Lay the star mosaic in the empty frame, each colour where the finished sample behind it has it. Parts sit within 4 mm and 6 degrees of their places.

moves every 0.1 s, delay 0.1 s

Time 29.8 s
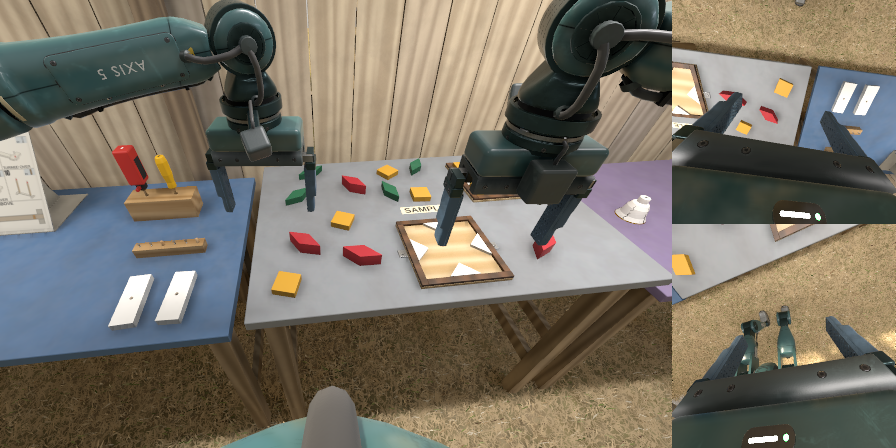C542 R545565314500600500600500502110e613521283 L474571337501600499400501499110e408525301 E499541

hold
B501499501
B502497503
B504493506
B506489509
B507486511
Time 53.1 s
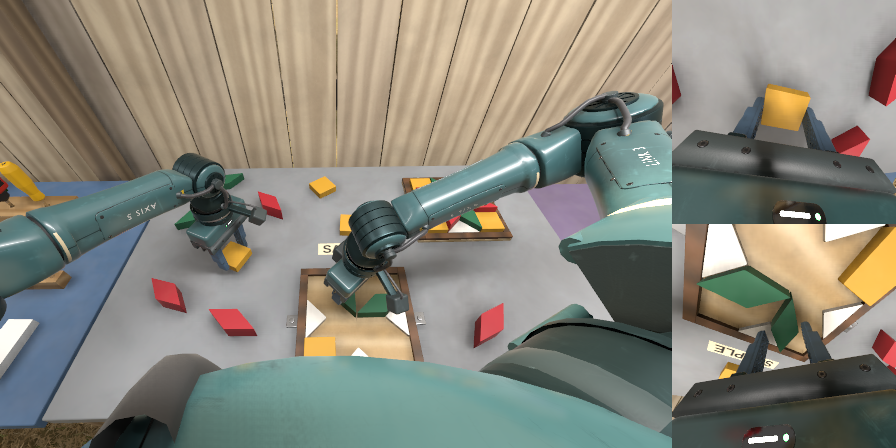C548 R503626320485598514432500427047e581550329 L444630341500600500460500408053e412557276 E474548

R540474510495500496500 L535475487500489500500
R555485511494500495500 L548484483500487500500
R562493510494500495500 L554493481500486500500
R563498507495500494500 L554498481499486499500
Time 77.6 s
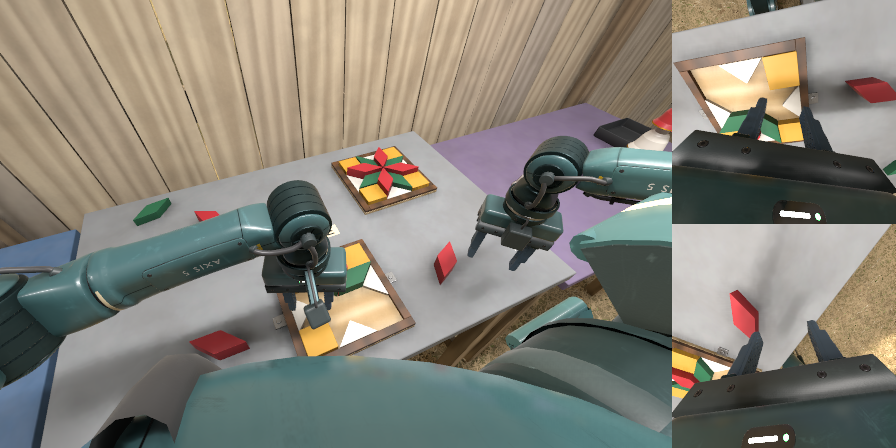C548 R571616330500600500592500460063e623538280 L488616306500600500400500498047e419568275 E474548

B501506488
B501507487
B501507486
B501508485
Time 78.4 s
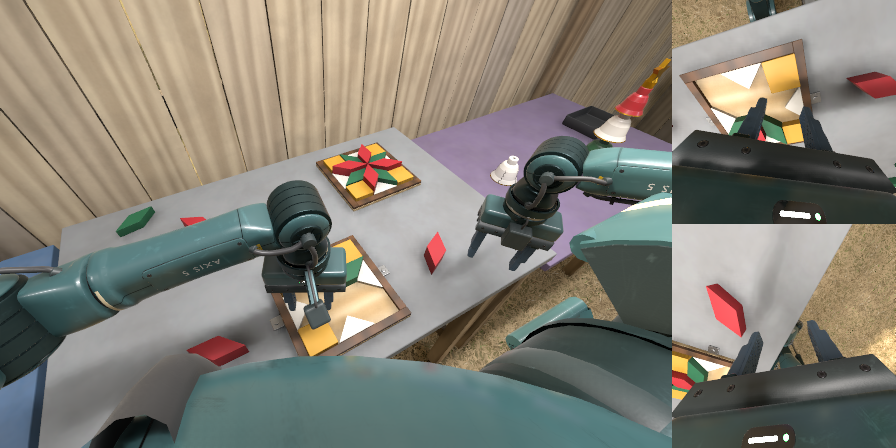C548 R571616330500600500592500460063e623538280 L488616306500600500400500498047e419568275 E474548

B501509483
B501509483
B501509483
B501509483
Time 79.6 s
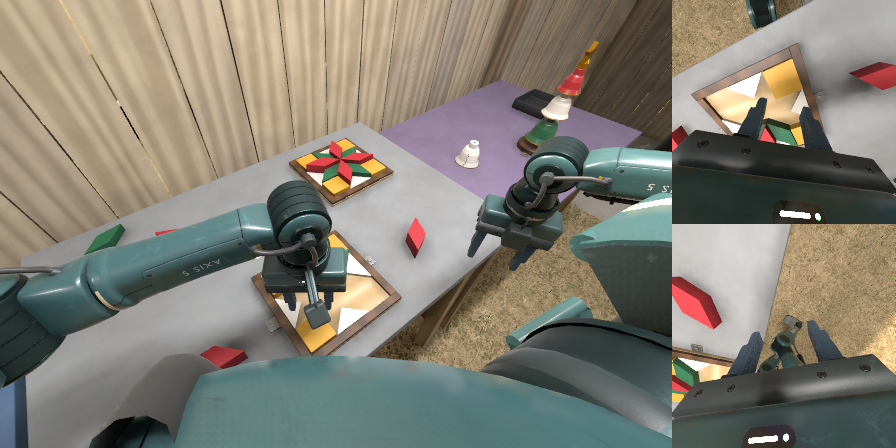C549 R571616330500600500592500460063e623538280 L488616306500600500400500498047e419568275 E474548

B501505490
B501504491
B500504493
B500503495
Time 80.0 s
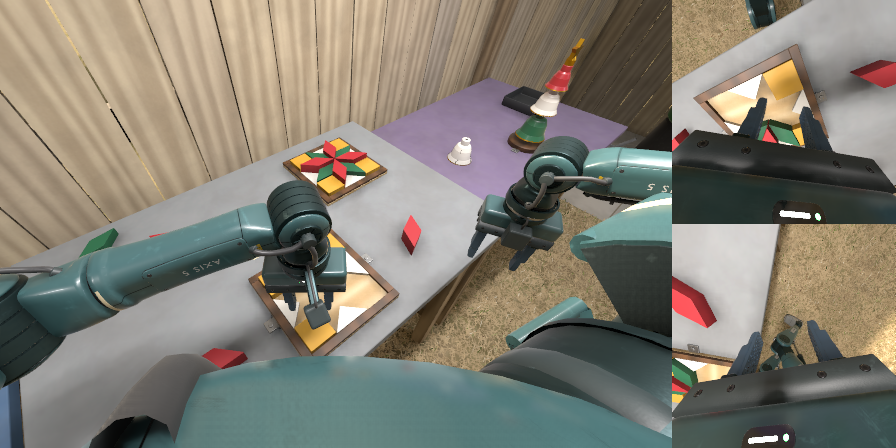C549 R571616330500600500592500460063e623538280 L488616306501600500400501498047e419568275 E474548

B500502496
B500501497
hold
hold
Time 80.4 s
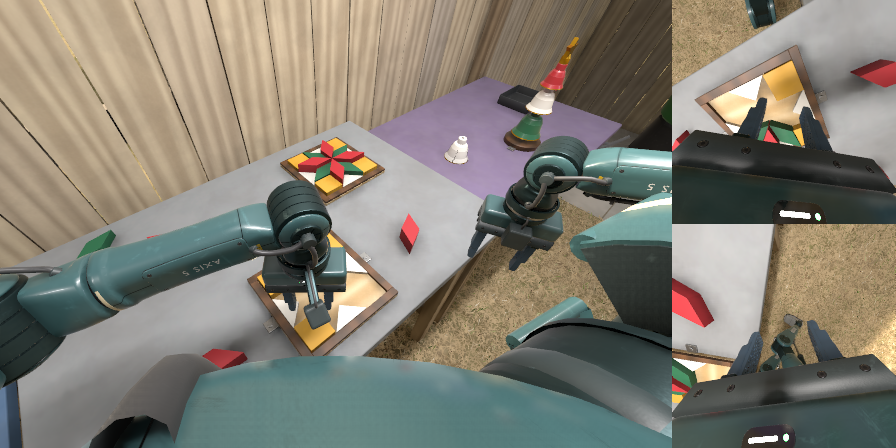C549 R571616330500600500592500460063e622538280 L488616306500600500400500498047e419568276 E474548

hold
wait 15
L491500501500499500506
L480501502500495500500
L467502503500486500500
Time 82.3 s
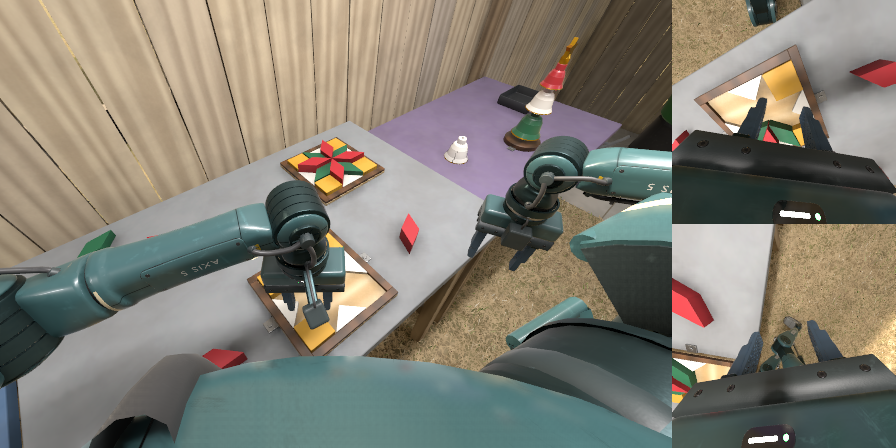C548 R571616330500600500592500460063e622538280 L487616306500600500400500497047e418568275 E474548

L457503504500476500500
L451503504500469500500
L450503504500466500500
L451503504500465500500e472506475
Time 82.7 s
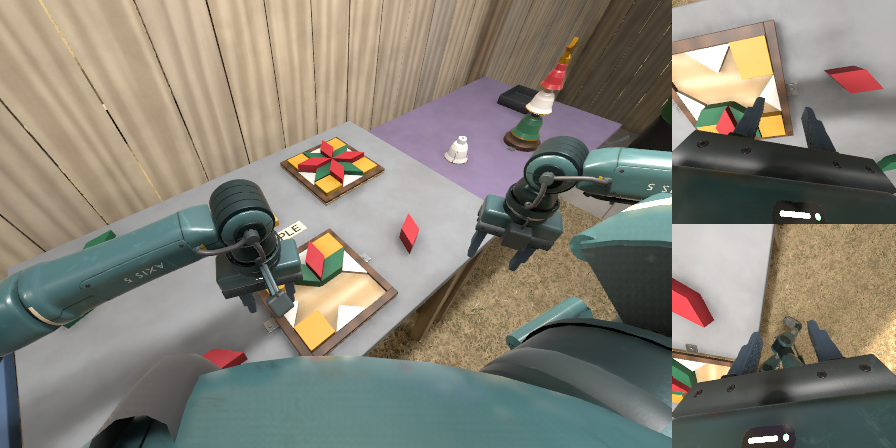C548 R571616330500600500592500460063e623538280 L469617307500600501406500465053e405569268 E474548

L450503505500464500500e475506475
L451503504500464500500
L451503505500464500500
L450503505500465500500
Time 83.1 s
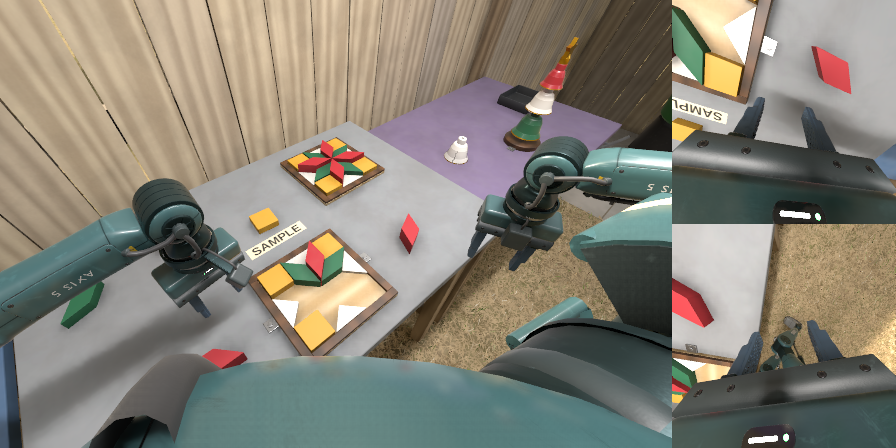C548 R571616330500600500592500460063e623538280 L447618309500600500439500421053e393571257 E474548

L450503504500465500500
L451503504501465500500
L451503505501464500500
L451503505500464500500
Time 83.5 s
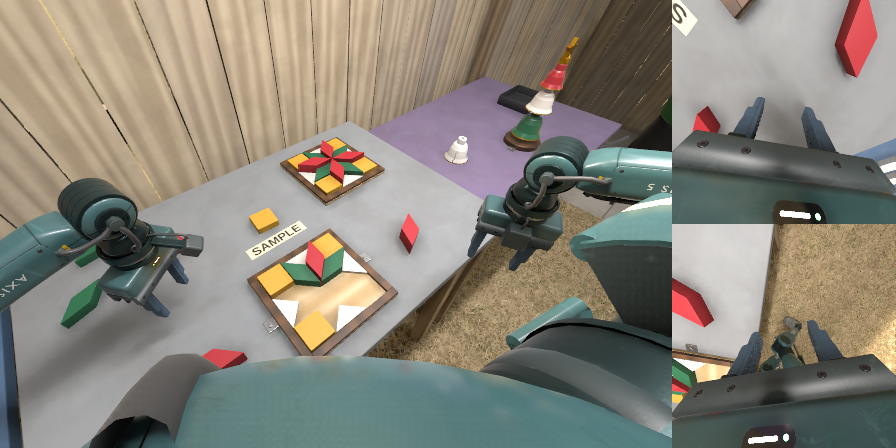C548 R571616330500600500592500460063e623538280 L425620311500600500489500401053e385570247 E474548

L451503505500465500500
L451502504500465500500
L451502504500465500500
L451504505500465501500
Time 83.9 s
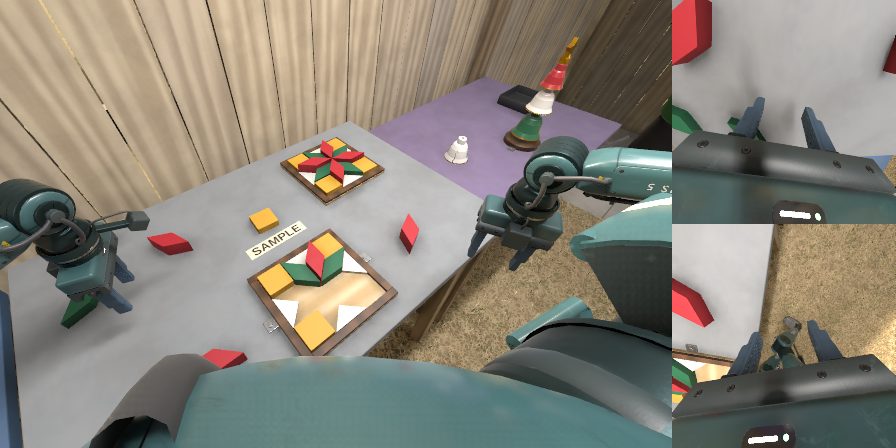C548 R571616330500600500592500460063e623538280 L403621313501600500543500410053e381569241 E474548

L451505505500466501500
L456506504501475500500
L464508503501485500500
L478510503500493501500
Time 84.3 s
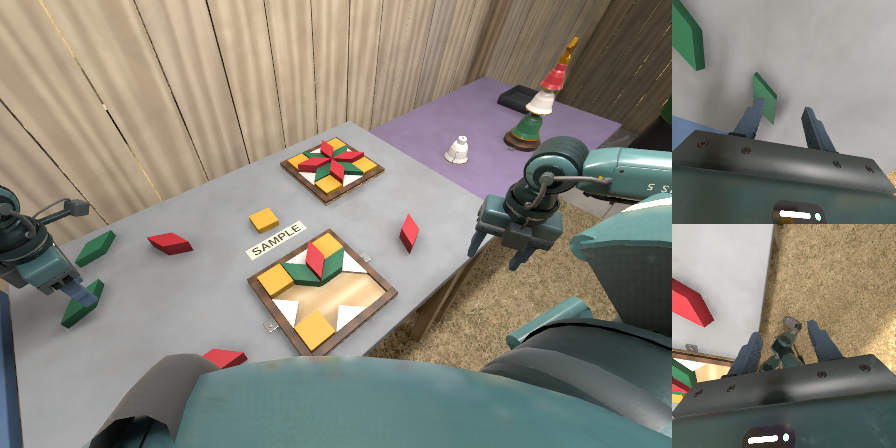C548 R571616330500600500592500460063e623538280 L382624315500600500580499440053e380568240 E474548

L492511502500498501500
L499508500
L500504500
hold
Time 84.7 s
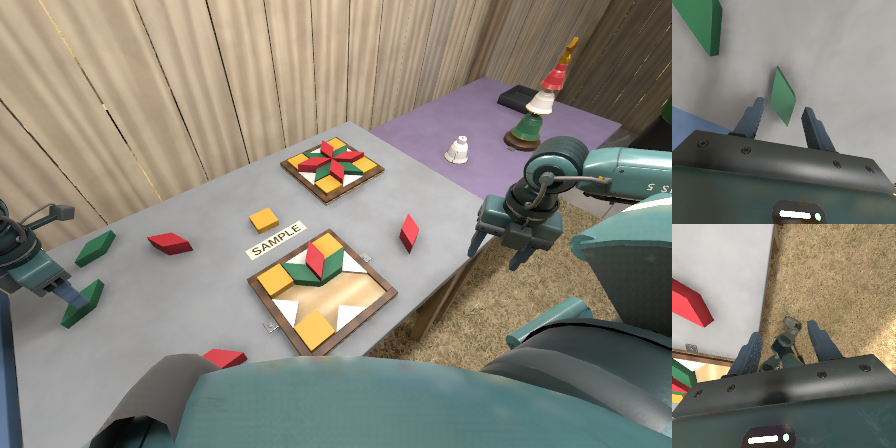C548 R571616330500600500592500460063e622538280 L376628315500600500584500446053e381569241 E474548

hold
hold
L500505500
L499510500
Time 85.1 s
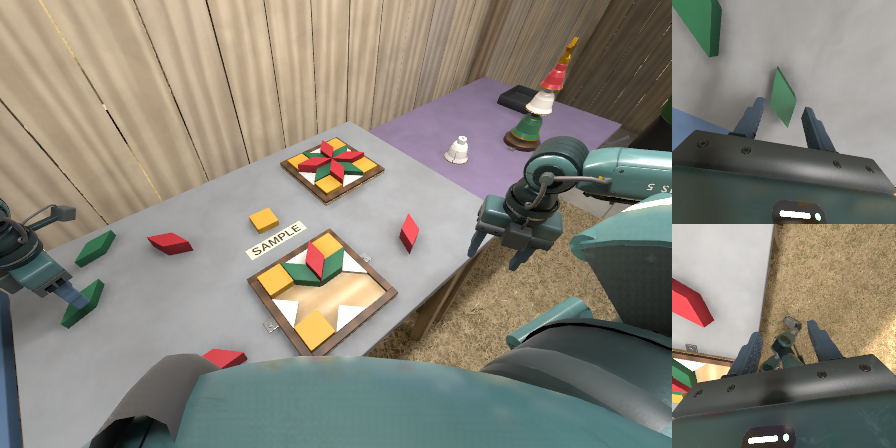C548 R571616330500600500592500460063e623538280 L376628316500600500584500446053e381569241 E474548

L499513500
L500513500
L500511500
L500508500500500500460
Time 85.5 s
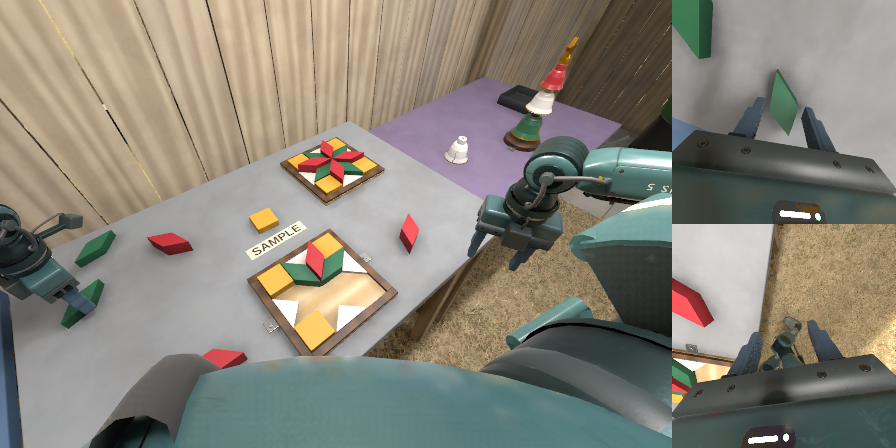C548 R571616330500600500592500460063e623538280 L375634316500600500584500446053e382570241 E474548

L500505500500500500460
L500502500500500500460
L500501500500500500461
hold
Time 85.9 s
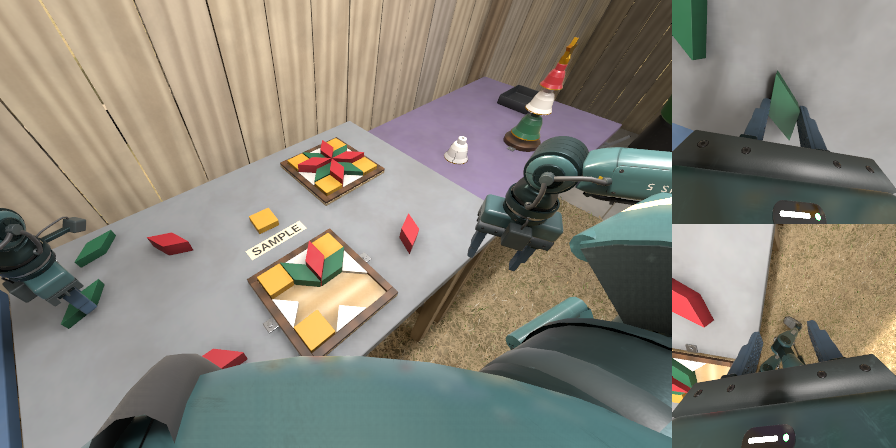C548 R571616330500600500592500460063e622538280 L375636316500600500584500446037e383571242 E474548

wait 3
L500491500
L503481500500499500500e497497498
L514470500500495500500e497496498
L528467500500491500500
